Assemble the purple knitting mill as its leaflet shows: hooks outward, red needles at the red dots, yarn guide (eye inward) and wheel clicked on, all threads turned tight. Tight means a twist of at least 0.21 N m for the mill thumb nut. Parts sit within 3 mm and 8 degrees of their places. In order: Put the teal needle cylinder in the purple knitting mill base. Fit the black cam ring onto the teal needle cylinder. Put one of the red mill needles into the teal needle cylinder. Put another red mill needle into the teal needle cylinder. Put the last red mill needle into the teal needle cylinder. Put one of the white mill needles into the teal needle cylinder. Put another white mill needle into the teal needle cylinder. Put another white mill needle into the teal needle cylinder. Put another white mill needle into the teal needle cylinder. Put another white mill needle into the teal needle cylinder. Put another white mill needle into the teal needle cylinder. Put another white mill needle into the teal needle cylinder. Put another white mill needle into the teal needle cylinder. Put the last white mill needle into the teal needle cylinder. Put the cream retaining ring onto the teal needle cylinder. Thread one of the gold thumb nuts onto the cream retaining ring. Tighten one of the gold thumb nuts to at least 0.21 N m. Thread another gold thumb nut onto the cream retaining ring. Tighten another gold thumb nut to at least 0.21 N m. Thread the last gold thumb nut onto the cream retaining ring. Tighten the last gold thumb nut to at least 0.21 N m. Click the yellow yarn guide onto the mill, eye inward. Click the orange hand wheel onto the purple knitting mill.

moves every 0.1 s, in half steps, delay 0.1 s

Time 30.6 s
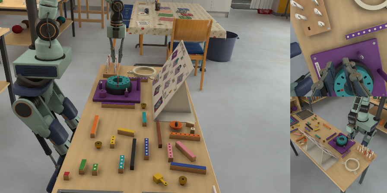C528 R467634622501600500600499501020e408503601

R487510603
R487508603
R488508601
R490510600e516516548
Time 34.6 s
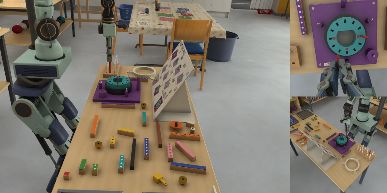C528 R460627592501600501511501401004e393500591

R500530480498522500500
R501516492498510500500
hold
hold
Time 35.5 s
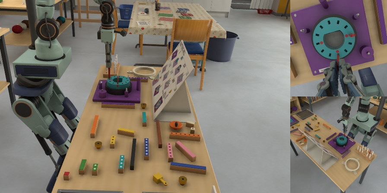C528 R460632589501600500500500400004e398501593

R500516500
R498528500
R500542500
R500546500
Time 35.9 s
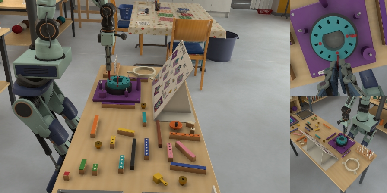C528 R461638590500600500501500400004e403502595

R500540500
R500524500
hold
hold
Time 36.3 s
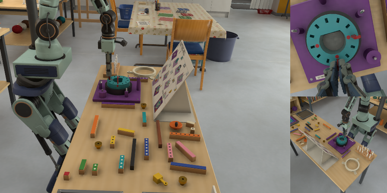C528 R461644589501600500500500400004e409503596

hold
R500500500500500500510
R500500500500500500504
hold
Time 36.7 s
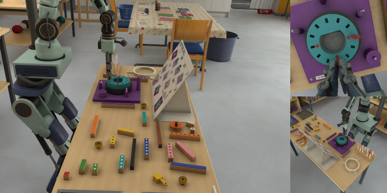C528 R461644589501600500500500400011e409503596

hold
R500496500
R500476500500498500500
R499454506500494500510
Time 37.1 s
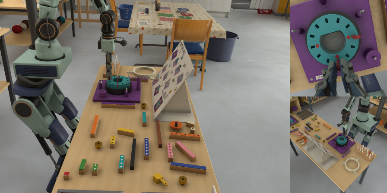C528 R461642589501600500501500400010e407502596

R496446530500474500500
R493452558500454500500
R490474585500446502500
R488496599500446502500
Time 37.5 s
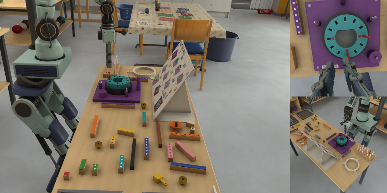C528 R459632601501600500529500404020e397500594

R487508607500446500500
R487510607502450500500
R487510609502450500500
R489510609502450500500
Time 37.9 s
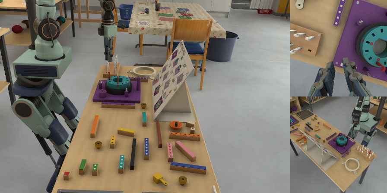C528 R456634624501600499563499423020e400501600

R487510607502450500500
R487510607502450500500e522512549
R489510609502450500500
R489510609502450500500
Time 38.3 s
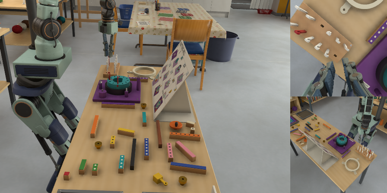C528 R453636648501600499588499452020e405504610

R489512605502448500500
R487518603502448500500
R490536581502450500500
R494554552502456500500
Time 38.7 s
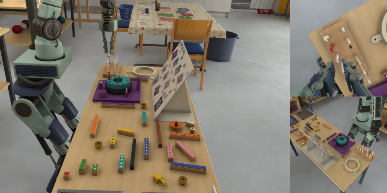C528 R450641669501600499599499489020e411509621

R499558524502474500500
R501550508502490500500
R500528498
hold
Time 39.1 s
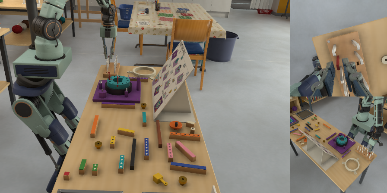C528 R450651672500600500600500501020e417513627

hold
R500500500
R500500500500500500480
R500500500
hold
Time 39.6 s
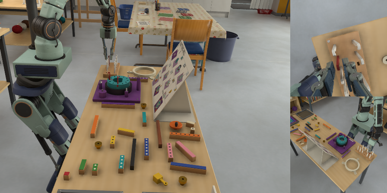C528 R450650672500600500600500501017e416513627

hold
hold
hold
hold
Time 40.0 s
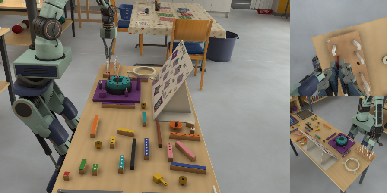C528 R450650672500600500600500501004e416513627

hold
Re509500491
hold
R500486500e506494481
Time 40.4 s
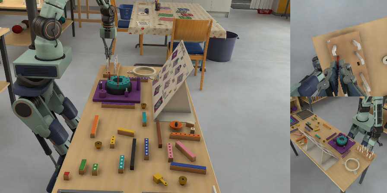C528 R450650672501600500600499501004e418513626

R500464500e491486473
R502440500500520500500e471476470
R500424500500550500500
R503418494500572500500
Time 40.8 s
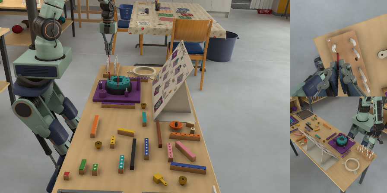C528 R450639672501600500599499483004e412509620

R504422486500584500500
R510438465500590502500
R519460440500592502500
R526482421500592500500
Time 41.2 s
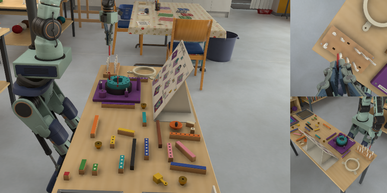C528 R453625662501600501561500420004e404504612

R529494409500592500500
R530498405500592500500
R532500405498592502500
R532500405498590502500
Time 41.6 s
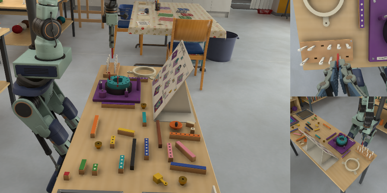C528 R459624644500600501504501400004e401502604

R532500403498592500500
R530500403498592500500
R530500403498592500500
R531500407498590500500
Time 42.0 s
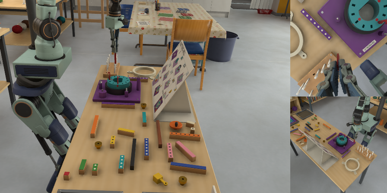C528 R467624621500600501433501426004e400501599

R529502407498592500500
R526512419498590500500
R522522434498584500500
R513530455498568500500
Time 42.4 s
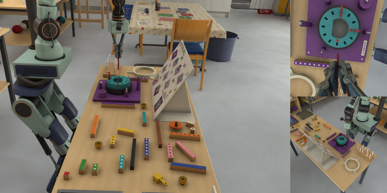C528 R472627606500600501403500476004e404502598

R507530477498548500500
R503520492498528500500
R502508498500510498500
hold
